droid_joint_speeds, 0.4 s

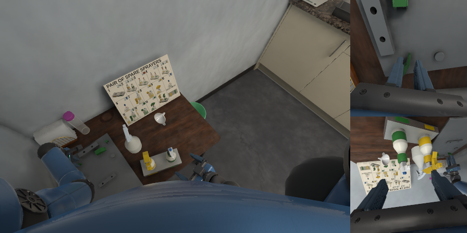R joints -24 -50 124 42 -26 -51, 249 -69 236, 59 58 -56, -70 71 0, 94. L joints 47 12 63 0 -75 57, 357 515 58, 0 0 -100, -97 -25 0, 25. Torso joints 843. Base. Camera 94 -6 990, 47 -5 -88, -10 -100 0

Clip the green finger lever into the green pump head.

[0.01, 0.00, 0.00, 0.01, 0.00, -0.01, 0.00, 0.00, 0.09, -0.35, 0.00, 0.26, 0.00, 0.73, 0.000, 0.000, 0.000, 0.000]
